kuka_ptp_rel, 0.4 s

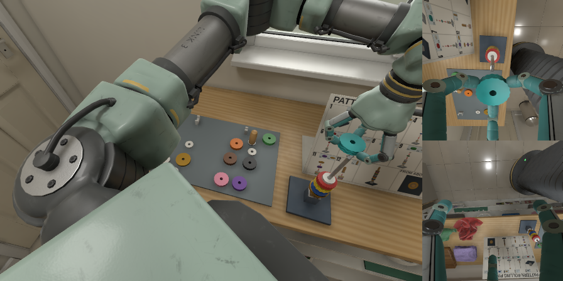R joints -13 128 21 106 -85 102 84, 385 -401 464, 0 0 -100, 0 100 0, 142, tips 0 -82 147, 71 41 147, -71 41 147. L joints 103 20 -96 96 -112 105 -74, 489 47 320, 0 0 -100, -45 -89 0, 48, tips 0 33 137, 28 -16 136, -27 -16 136. Torso joints 444. Base. Head 48 52. Camera 76 54 692, 40 45 -79, 74 -67 0

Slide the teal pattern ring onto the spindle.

R: PTP_REL {A1 -0.04, A2 -0.02, A3 -0.02, A4 -0.07, A5 -0.01, A6 -0.01, A7 -0.07}
L: PTP_REL {A1 -1.13, A2 -1.87, A3 -0.48, A4 -2.55, A5 -0.48, A6 -0.86, A7 -0.30}
L: GRIP(32.8)
